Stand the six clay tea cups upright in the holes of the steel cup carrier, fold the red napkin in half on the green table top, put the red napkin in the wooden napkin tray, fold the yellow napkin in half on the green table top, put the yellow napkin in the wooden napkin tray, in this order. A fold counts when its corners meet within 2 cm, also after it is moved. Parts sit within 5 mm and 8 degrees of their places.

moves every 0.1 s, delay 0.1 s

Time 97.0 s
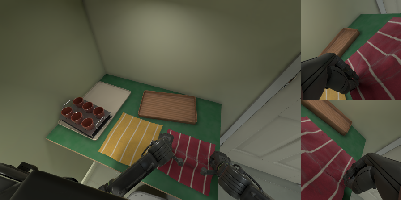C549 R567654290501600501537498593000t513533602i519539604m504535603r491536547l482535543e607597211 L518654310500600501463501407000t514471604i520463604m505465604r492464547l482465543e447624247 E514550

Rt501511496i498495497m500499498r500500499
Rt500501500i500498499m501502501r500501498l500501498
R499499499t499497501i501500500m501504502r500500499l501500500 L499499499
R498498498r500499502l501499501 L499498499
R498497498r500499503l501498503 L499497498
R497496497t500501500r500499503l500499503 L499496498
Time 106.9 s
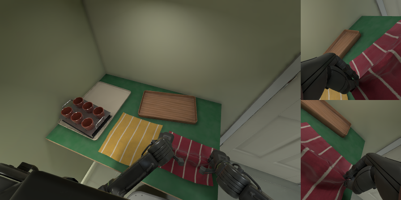C549 R566652292501600504538496592000t512529604i521537604m504541603r492536547l482535543e606598211 L519651310501600503463504407000t514471604i520463604m505465604r492464547l482465543e447624247 E514550

R510457529517498493500 L509458527517498493500
R514455537519499492500e507494512 L513456536520499492500
R517458545519499492500 L516459544520499492500
R517466547518499493500 L517467546519500493500e507497534
R511484532515500494500 L511484532515500494500e495497531
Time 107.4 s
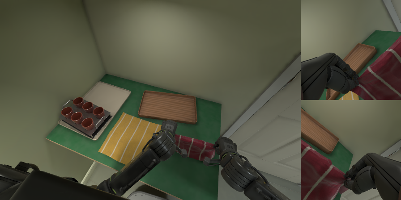C549 R572635306511596527534471589000t512529604i521537604m504540603r492536547l482535543e608596216 L524635324511595528466530411000t514470604i521463604m505465604r492464547l482465543e450623254 E514550

R503502512511500496500 L503502512510500496500e482498521
R494516488505500498500 L494517488504500498500e474499506
R488524471499500500500 L488525471499500500500e474500491
R485528462495500502500 L485529462495500501500e476501481
R484531459493500503500 L484531460493500503500
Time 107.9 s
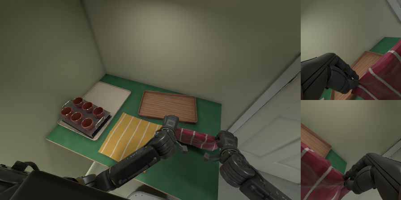C549 R573636309514592537533461586000t512529604i521537604m504540603r492536547l482535543e606598213 L525636326514592537467540414000t514470604i521463604m505466604r492464547l482465543e444623258 E514550

R484533459491500504500 L484534460491500503500
R485535461490500504500 L484536461490500504500
R485535462489500504500 L485536462489500504500
R485535463489500504500 L485535463489500504500
R486532463490500503500 L486532464490500504500
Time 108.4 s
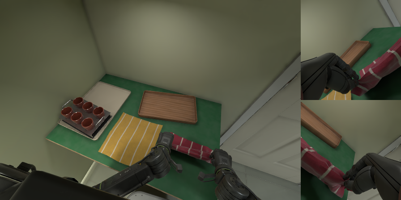C549 R566651292509597524535474590000t512529604i521537604m504540603r492536547l482535543e604598205 L518651309510596525466527410000t514470604i521463604m505465604r492464547l482465543e436623246 E514550

R486528465491500503500 L486528465491500504500
R488521469493500503500 L488522470493500503500
R490515475494500502500e499498493 L490516476494500502500
R493509484 L494509484
hold
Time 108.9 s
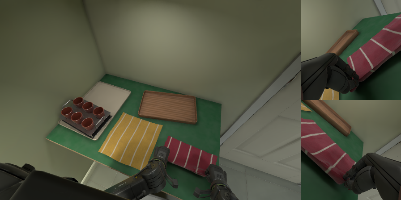C549 R561661279505599514535485592000t512529604i521537604m504540603r492536547l482535543e603598201 L514661297506599514465516408000t514470604i521462604m505465604r492464547l482465543e433622240 E514550

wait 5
L499500500
hold
hold
L500500500t496514501i501497501m500496500
hold
Lt495515501i501497501
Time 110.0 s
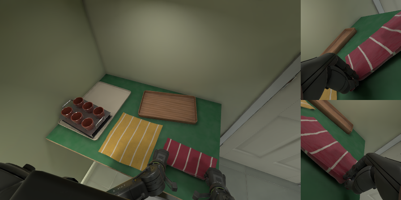C549 R561662278505599513536486592000t512529604i521537604m504540603r492536547l482535543e602598200 L513662296505599513465514407000t513474604i521461604m505464603r492464547l482465543e432622239 E514550

Lt496514500i500496501m500496500
Lt498511500i500496501m499496500
Lt499508500m499496501
Lt499505500i500496501m499495502
L499500500t500503501i500496501
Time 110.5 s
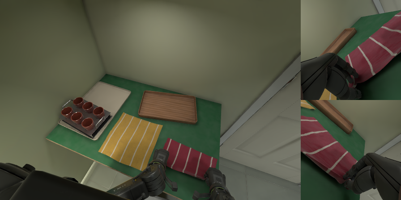C549 R561662278505599513536486592000t512529604i521537604m504540603r492536547l482535543e602598200 L514662296505599513465514407022t509492605i521456606m504458604r492464547l482465543e433622239 E514550

Lt501502501m500497501
Lt502502500i499498500
Lt502507500
Lt502510499i498500500
Lt502511498i498502499
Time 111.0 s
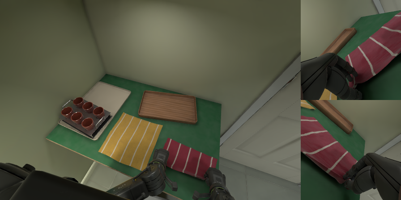C549 R561662278505599513536486592000t512529604i521537604m504540603r492536547l482535543e602598200 L514662296505599513465514407028t509494605i520452606m504454605r492464547l482465543e433622239 E514550

Lt501512498i498502499
Rt499496500i501503501m500505501 Lt501511498
Rt498485501m500505502 Lt498511498i499500500
Rt498485502 Lt497509498
Rt498484501 Lt496504499
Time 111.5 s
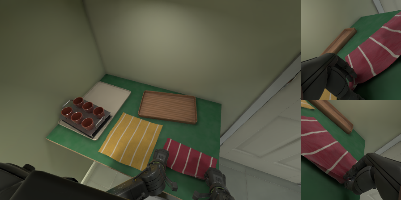C549 R561662278505599513536486592006t510522604i520538604m504544605r492536547l482535543e602598200 L513662296505599513465514407042t510509603i518454606m504454605r492464547l482465543e432622239 E514550

Rt498487500i501503501 Lt498496501
Rt498489499i501503501 Lt499492502
Rt499492499i501503501
Rt500494499i500504501 Lt500493502
Rt500497500 Lt501492501
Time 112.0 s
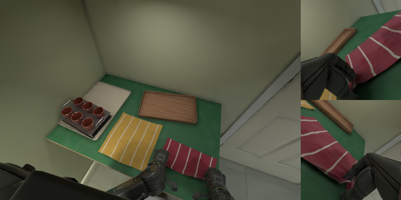C549 R561662278505599513536486592025t508505604i521539604m504545605r492536547l482535543e602598200 L513662296505599513465514407039t507506604i518454606m504454605r492464547l482465543e432622239 E514550

Lt501494501
Rt499498500i500504501 Lt501500500
Rt499499500 Lt501498499
Rt500502501 Lt501500499
Rt502505501i500504501
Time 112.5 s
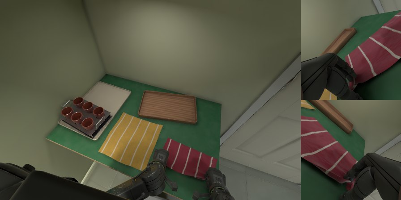C549 R561662278505599513536486592027t507502604i519539604m504545605r492536547l482535543e602598200 L513662296505599513465514407036t507503604i518454606m504454605r492464547l482465543e433622239 E514550

Rt502506501 Lt501503500
Rt503506501 Lt501502501
R500497501498500501500i500504501 L499497500498500501500t501501501
R500495501496500502500t503502501 L499495500496500502500
R500492501494500503500t500497500i500504501 L500492501494501503500
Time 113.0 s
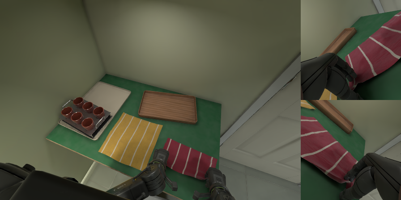C549 R561661278505599512536487593022t510508606i518539604m504545605r492536547l482535543e603598201 L513662296505599512465513407037t508504604i518454606m504454605r492464547l482465543e433622239 E514550

R500492501494500503500t497492499i499504501 L500492501493501503500t499500500
R500493501t496490498 Lt498500500
R499496500497500501500 L500496500
R499498499t498495499 Lt499499500
hold
